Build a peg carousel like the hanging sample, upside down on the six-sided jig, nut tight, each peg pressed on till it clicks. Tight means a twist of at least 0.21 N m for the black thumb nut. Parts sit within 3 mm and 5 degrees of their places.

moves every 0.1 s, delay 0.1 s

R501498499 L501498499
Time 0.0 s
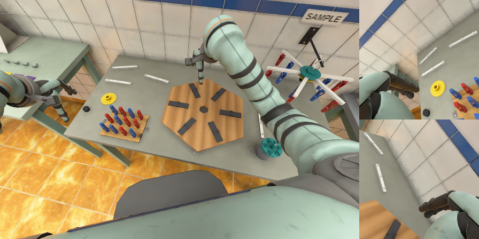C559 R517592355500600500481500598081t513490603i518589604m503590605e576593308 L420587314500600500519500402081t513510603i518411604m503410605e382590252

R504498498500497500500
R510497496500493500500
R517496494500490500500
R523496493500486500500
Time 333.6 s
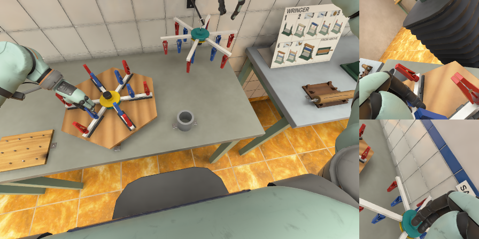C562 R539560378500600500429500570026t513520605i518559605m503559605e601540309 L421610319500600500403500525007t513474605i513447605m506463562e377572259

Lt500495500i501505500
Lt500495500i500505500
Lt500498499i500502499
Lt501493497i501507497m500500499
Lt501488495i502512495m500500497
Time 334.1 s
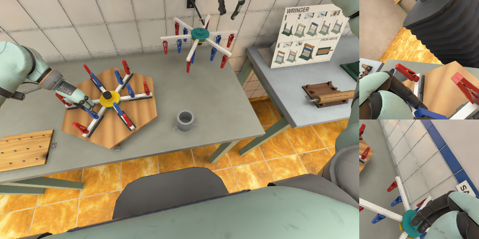C562 R539560378500600500429500570026t513520605i518559605m503559605e601540309 L421610319500600500403500525002t513471604i513451605m506463562e377572259

Lt501486495i502513495
Lm500500497
Lm500500497
hold
Lm500500497
L501498499500501500500
L501498499500504500500
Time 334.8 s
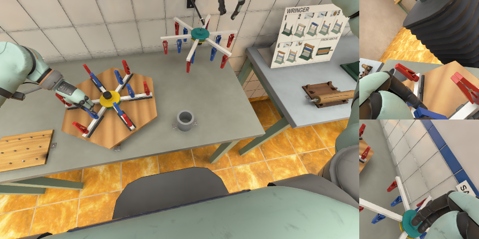C562 R539560378500600500429500570026t513520605i518559605m503559605e601539309 L421610319500600500403500526001t513471604i513451605m506463556e377572259

L500498499500507500500m500500498
L500498500500511500500
L500499499500513500500
L500499499501513500500m500499498
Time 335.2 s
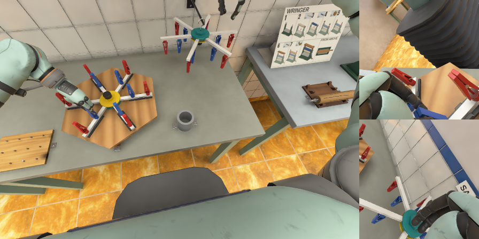C562 R539560378500600500429500570026t513520605i518559605m503559605e601540309 L421610319500600500408500540001t513471604i513451605m506463554e379571262

L501499499500511500500
L501499499500508500500
L500499499500505500500
hold
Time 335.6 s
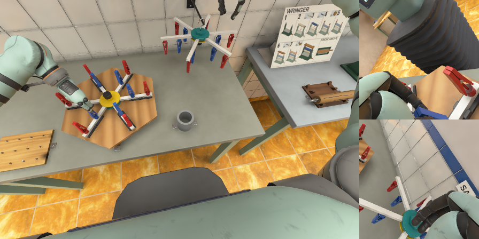C562 R539560378500600500429500570026t513520605i518559605m503559605e601540309 L421610319500600500414500552001t513470604i513451605m506462552e380570265

hold
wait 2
L499499499
hold
hold
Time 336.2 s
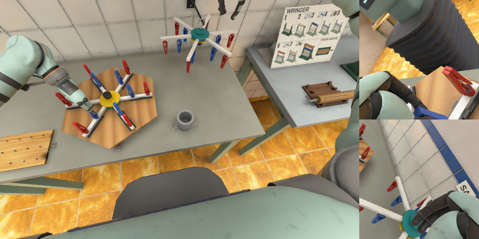C562 R539560378500600500429500570026t513520605i518559605m503559605e601540309 L420610319500600500414500552001t513470604i513451605m506462552e380570265

L500500499500497500500
L500499499500492500500
L500499498500488500500
L500500498501485500500
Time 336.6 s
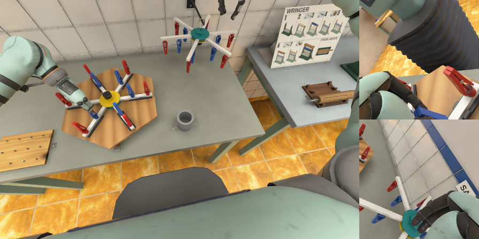C562 R539560378500600500429500570026t513520605i518559605m503559605e601540309 L420610319500600499410500545001t513470604i513451605m506462552e379570263

L500499499501484500500
L499499499500484500500
L500500499500485500500
L500499499500487500500
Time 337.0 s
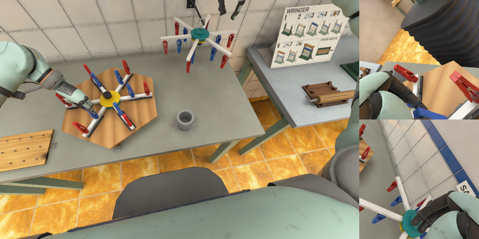C562 R539560378500600500429500570026t513520605i518559605m503559605e601540309 L420610319500600500402500522001t511470604i513451605m506462552e376572257

L500499499500491500500
L500499499500495500500
L500499499500497500500t504488496i502513495
hold
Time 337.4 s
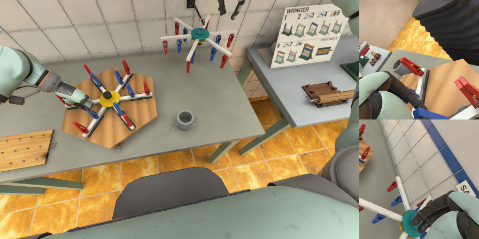C562 R539560378500600500429500570026t513520605i518559605m503559605e601540309 L420610319500600500400500510001t511470604i513451605m506462552e375572255

hold
Lt502494498i501507498
L500498499t499500500i500500501
Lt500501500i500499500
Lt500501500i500499500
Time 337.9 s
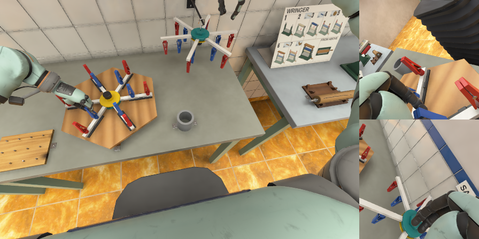C562 R539560378500600500429500570026t513520605i518559605m503559605e601540309 L420610319500600500400500509003t510472604i513450606m506462552e375572255

Lt501502500i500498499
hold
Lt500501500
L501496499t500502500i500498500
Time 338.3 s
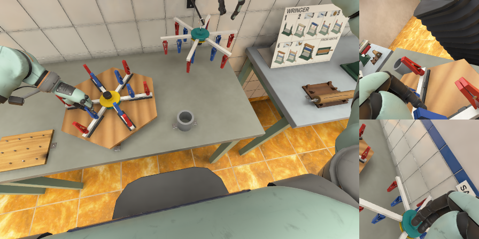C562 R539560378500600500429500570026t513520605i518559605m503559605e601540309 L420610319500600500400500509006t511473604i513448605m506462552e375572255

L501487499500498500500t501508500i500492500m500501504
L500476498500495500500t501514500i499486500m500502506
L498464494500490500500t501517500i499483500m499500505
L497454489500485500500t501517500i500484500m499500505
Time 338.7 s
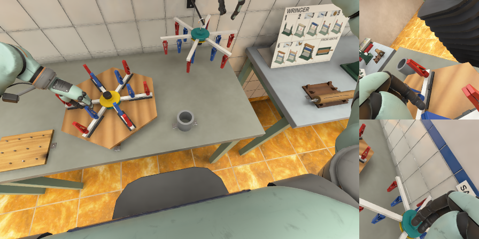C562 R539560378500600500429500570026t513520605i518559605m503559605e601540309 L420603318500600500400500503020t512483604i513438605m506463557e373566253

L494453480500482499500t501511500m500500504
L490458472500481499500m500501504
L485466464500482499500
L482476459500483499500m500500501
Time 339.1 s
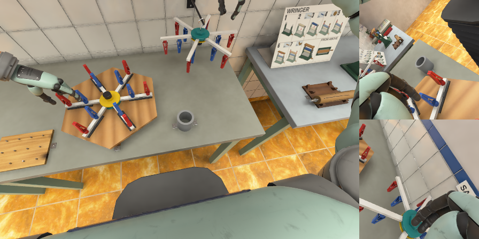C562 R539560378500600500429500570026t513520605i518559605m503559605e601540309 L417584309500600501403500476039t513496604i513425605m505464562e366550236

L483487466499486500500
L486496475498490500500
L490500481498494499500e515436475
L487500482499493500500e525425479
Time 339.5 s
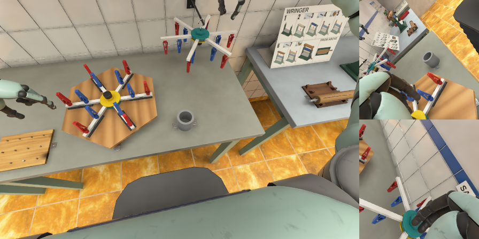C562 R539560378500600500429500570026t513520605i518559605m503559605e601540310 L410580296501600499409500458040t513497604i513425605m505463562e369527219

L476503482501488500500e524448478
L465513482500485500500e514477480
L459519488500483500500e503498486
L460524499500483500500e495510498
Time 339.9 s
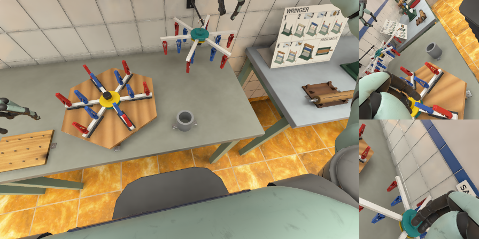C562 R539560378500600500429500570026t513520605i518559605m503559605e600540310 L397584289501600500419501441040t513497604i513425605m505463562e375513210

L467522507499486501500
L478516509499490501500
L489509506500494501500
hold
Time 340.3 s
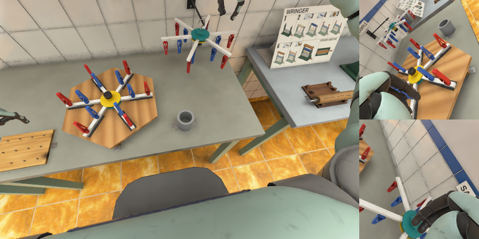C562 R539560379500600500429500570026t513520605i518559605m503559605e601540310 L385593292501600499432500427040t513497604i513425605m505463562e373517212

L501499499
hold
hold
hold
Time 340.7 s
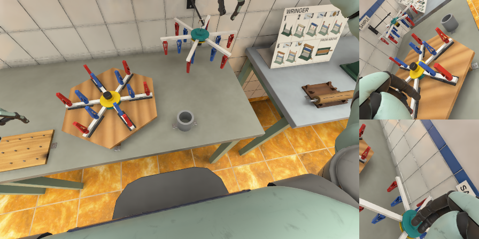C562 R539560379500600500429500570026t513520605i518559605m503559605e601540310 L385593292500600500432500426040t513497604i513425605m505463562e373517212

hold
hold
hold
hold
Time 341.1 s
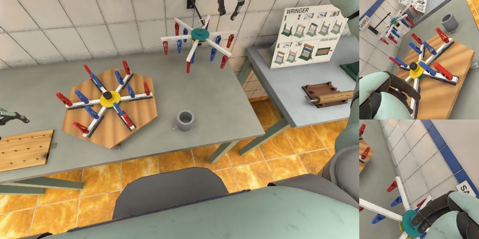C562 R539560379500600500429500570026t513520605i518559605m503559605e601540310 L385593292500600500432500426040t513497604i513425605m505463562e373517212

hold
hold
hold
hold
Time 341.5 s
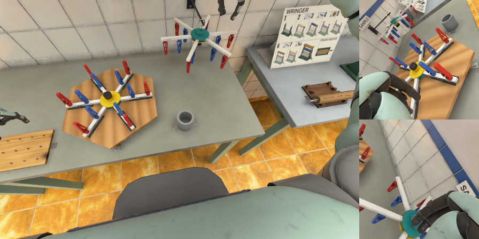C562 R539560379500600500429500570026t513520605i518559605m503559605e601540310 L385593292500600500432500426040t513497604i513425605m505463562e373517212

hold
hold
hold
hold
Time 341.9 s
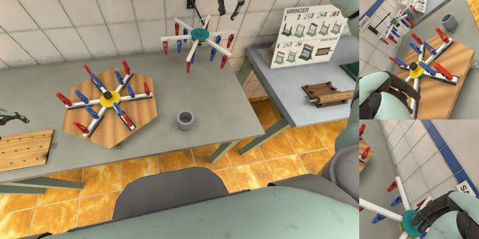C562 R539560379500600500429500570026t513520605i518559605m503559605e601540310 L385593292500600500432500426040t513497604i513425605m505463562e373517212

done
